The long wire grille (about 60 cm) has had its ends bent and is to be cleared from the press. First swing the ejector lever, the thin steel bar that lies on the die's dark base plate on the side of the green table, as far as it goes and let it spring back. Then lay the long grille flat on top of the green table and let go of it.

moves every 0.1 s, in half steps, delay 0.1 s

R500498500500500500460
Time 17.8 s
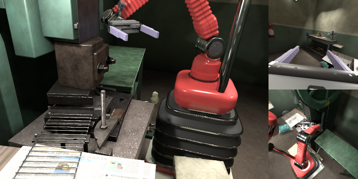C526 R510539440550507414414503450128

R503498500503502500460
R504498499508506504460
R506496498515510506500
R507498499519516508500
R509500498522520508460
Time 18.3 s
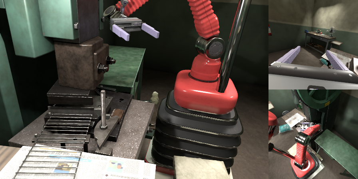C526 R511539440545515412411504455114

R510504497525522508460
R509508498525522508460
R507510499524524507460
R506514498524526507460
R507516499522528508460
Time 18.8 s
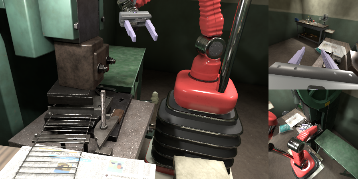C526 R513541439525536410403505476069

R507520499519530505460
R506522501518530503460
R504526502518530503460
R504530505517532502462
R502532506514532501500
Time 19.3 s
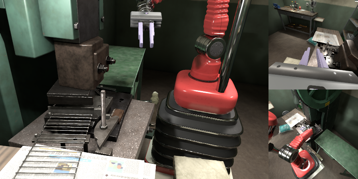C526 R514548439498552415400503504024

R502534506513532500500
R501536507513534500500
R498536510512534498500
R497538513510534497500
R496540514509534495500
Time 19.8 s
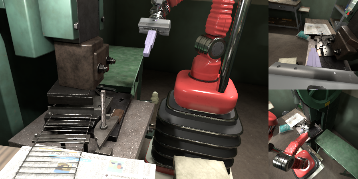C526 R514558441474562426406502534000

R494538515507534496500
R490536516507534496500
R488536517506534495500
R485534520506534495500
R484532521505534496500
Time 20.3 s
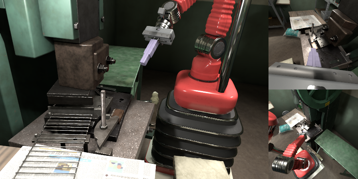C526 R512569446456568441422502562000

R481528521503534497500
R481528521503536497500
R479526522503536497500
R479524522503536497500
R477520522502536499500
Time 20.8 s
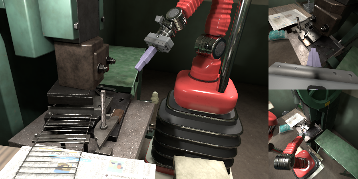C526 R507577452441571461446502584000

R477518522501536502500
R477518522503536503500
R478518521503536503500
R478518521501536504500
R477518519499534506500
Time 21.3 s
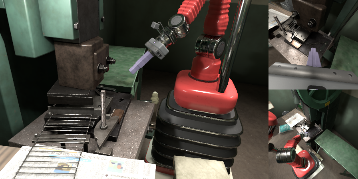C526 R501583458431570483477500597000

R476518517501534507500
R476520517501532507500
R477522513499528508500
R478522511498520507500
R479524506501512504500
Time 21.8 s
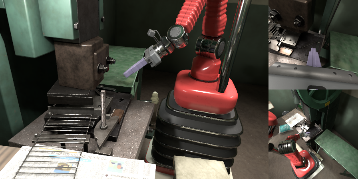C526 R494589462424565504505500600000

R484518506500506503500
hold
R498500501500500500500
hold
hold
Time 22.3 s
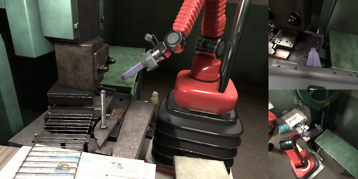C526 R492592463424564507509500600000

hold
hold
hold
R502496499
hold
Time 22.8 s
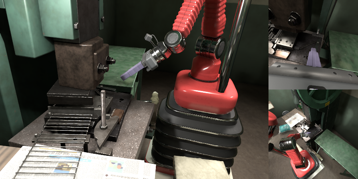C526 R492592463424564507509500600000

hold
R497500500
R485512497
R471524496500502500500
R464534494
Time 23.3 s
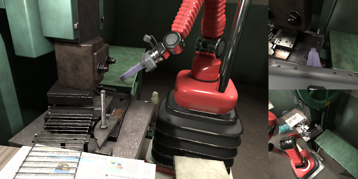C526 R490594462424564507509500600000

R461538493
R462542495
R466544497
R476544499
R488540505
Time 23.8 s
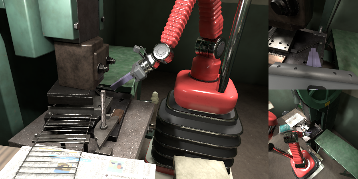C526 R480605461424564508510500599000

R501524514
R509510526
R511500532
R509500536
R505500537
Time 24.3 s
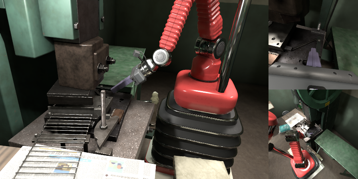C526 R481610466424564507509500600000

R500500538
R495500538
R491500536
R490500526
R491498515
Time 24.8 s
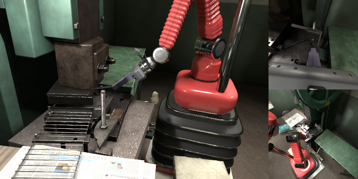C526 R481610474424564506509501600000

R492498512
hold
hold
R496496493
R501492473
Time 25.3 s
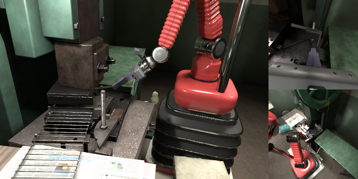C526 R481610474424565506508501600000

R505484459
R513474456
R523458453501502502500
R532444448501502502540
R534436434503500503540
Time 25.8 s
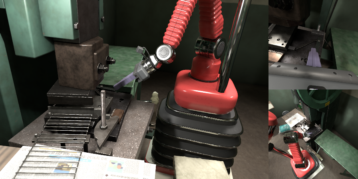C526 R485604463424564508510500599000

R530432423501500504540
R527434416500498503540
R523438411500498500540
R522442407502498499540
R521444405502498499540
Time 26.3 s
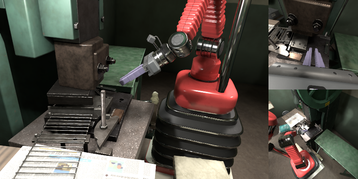C526 R492587441422563508509499600018

R515444405500498500540
R509444404499498498500
R502446405500498497500
R492446405
R481448407502498499500
